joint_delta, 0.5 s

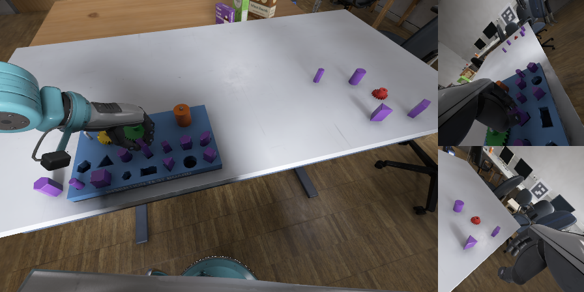R joints 133 77 -110 115 63 -99 93, 487 -464 163, 0 0 -100, 50 -87 0, 35, tips 15 22 124, 21 72 126, 4 72 125. L joints 86 74 -77 140 70 -56 25, 415 195 74, 2 -2 -100, -72 70 -2, 9, tips 15 -36 124, 21 -59 125, 4 -59 125. Torso joints 207. Camera 182 4 427, 55 3 -83, 5 -100 0

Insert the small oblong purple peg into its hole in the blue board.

R500500500500500500500499t500500500i500500500 L482498490497475515500491t501483493i499512496m500506498
